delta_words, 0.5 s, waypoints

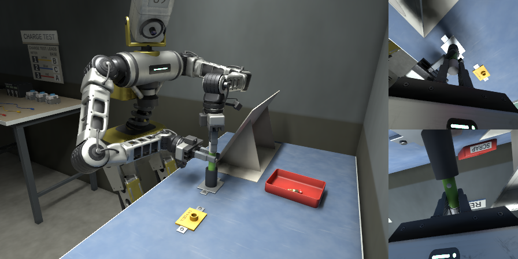R 73 376 793, 87 9 -49, 49 1 87, 23. L 67 338 796, 1 100 0, 13 0 -99, 23. Base. Camera 489, 1 33 94, 100 -2 0

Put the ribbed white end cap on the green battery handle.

R left 1 down 1 tipaway 0 close 23 L down 2 cw 62 tipleft 1 close 23 B500500500
